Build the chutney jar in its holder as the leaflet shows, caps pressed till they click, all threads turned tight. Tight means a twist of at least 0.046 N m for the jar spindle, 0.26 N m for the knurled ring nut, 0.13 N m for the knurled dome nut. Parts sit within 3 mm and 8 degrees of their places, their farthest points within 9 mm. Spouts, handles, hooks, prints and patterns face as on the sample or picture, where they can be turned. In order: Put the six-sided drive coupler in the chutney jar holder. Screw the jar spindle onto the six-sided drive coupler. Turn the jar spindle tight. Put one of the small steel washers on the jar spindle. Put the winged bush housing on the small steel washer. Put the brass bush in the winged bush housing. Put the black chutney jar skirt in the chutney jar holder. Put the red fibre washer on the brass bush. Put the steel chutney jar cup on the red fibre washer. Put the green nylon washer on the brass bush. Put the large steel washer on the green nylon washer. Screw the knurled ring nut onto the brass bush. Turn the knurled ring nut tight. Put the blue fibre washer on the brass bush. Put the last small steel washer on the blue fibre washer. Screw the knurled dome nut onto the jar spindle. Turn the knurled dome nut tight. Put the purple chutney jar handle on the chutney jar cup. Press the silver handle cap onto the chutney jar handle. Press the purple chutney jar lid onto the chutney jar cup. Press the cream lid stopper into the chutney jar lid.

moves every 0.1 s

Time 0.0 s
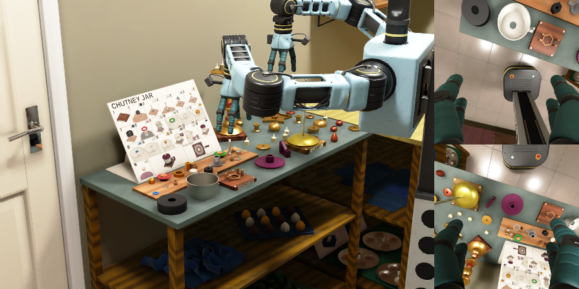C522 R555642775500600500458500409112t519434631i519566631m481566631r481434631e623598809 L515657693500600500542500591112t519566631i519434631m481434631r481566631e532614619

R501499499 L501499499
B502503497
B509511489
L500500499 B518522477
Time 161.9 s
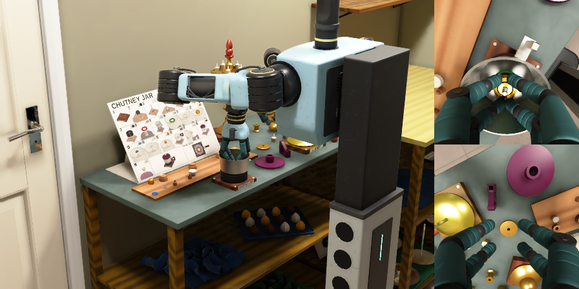C522 R549692798500600500410500457030t518477631i519523631m481523631r481477631e625642789 L515705734498600501593503462005t520507631i519486631m481492631r481504630e474625674

L498501498500582499500
L498501498500582499500
L498501499500582500500
L498501499500579500500
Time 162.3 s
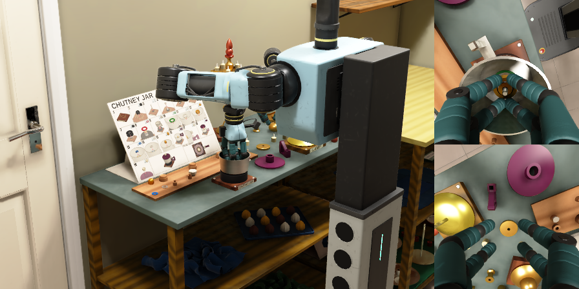C522 R549692798500600500410500457030t518477631i519523631m481523631r481477631e625642789 L515705734500600503529502404005t520507631i519486631m481492631r481504630e474623673

L499501499500569500500
L499501499499555500500r500489494
L500500499500535500500t499496497i500510496m500507496r500494496
Lt499503499i500503498m500499499r500504499
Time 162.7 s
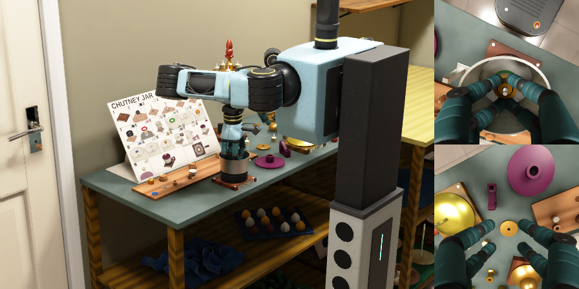C522 R549692798500600500410500457030t518477631i519523631m481523631r481477631e625642789 L514705734502600502464502407005t520508631i519486631m481492630r481504630e474622673

L500500498500507500500t499508501i500498500m500493501r500511501
Lt499508501i500497500m500491501r500512501
Lt499507501i500496501m500493501
Lt499503500i500497501r500504500
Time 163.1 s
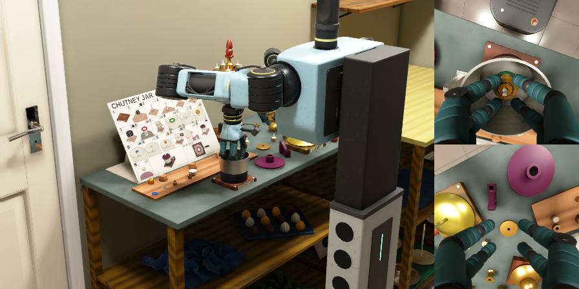C522 R549692798500600500410500457030t518477631i519523631m481523631r481477631e625642789 L514705734502600502458502409015t519516631i519485631m481485631r481515631e474622673

Lr500502500
L500499499t500499500
L500496499
L500493499500498500500i500501500
L500492498500487500500r500501501
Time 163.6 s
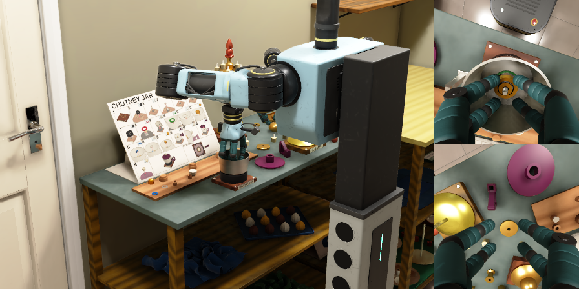C522 R549692798500600500410500457030t518477631i519523631m481523631r481477631e625642789 L514704734502600501458502409016t519516631i519484631m481484631r481516631e474622673

L500494498500473500500
L500496498500453500500r500499500
L501498498500437500500e500500500
L501499497500426500500i500499500
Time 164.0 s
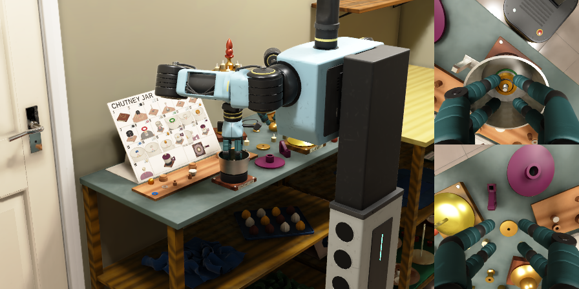C522 R549692798500600500410500457030t518477631i519523631m481523631r481477631e625642789 L514702734501600502498502400015t519516631i519485631m481484631r481516631e473622673

L502500497500422500500
L502500497500420500500
L502500498500419500500
L502499499500419500500
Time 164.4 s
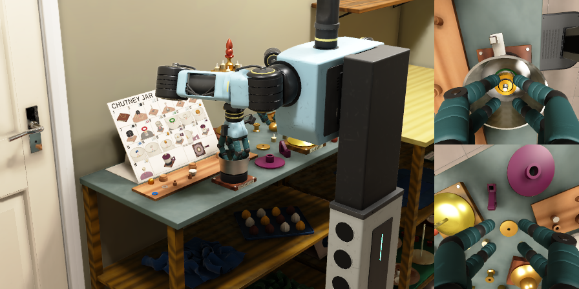C522 R549692798500600500410500457030t518477631i519523631m481523631r481477631e625642789 L515703733499600501575501434016t519516631i519484631m481484631r481516631e473623673

L502499499500419500500
L502500499500419500500e501505501
L502500499500419500500
L502500500500419500500
